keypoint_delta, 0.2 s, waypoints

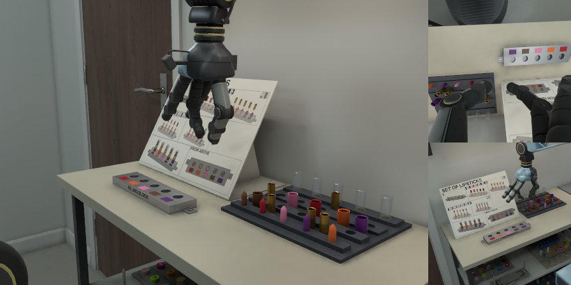R -16 152 841, -3 100 4, -54 -6 84, 30, tips 0 -28 175, 30 123 159, 0 25 178, -30 123 159. Camera 327, 0 21 98, 100 0 0

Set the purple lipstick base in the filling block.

R599505480503499496498499504t500500500i500503497m500500500r500503497
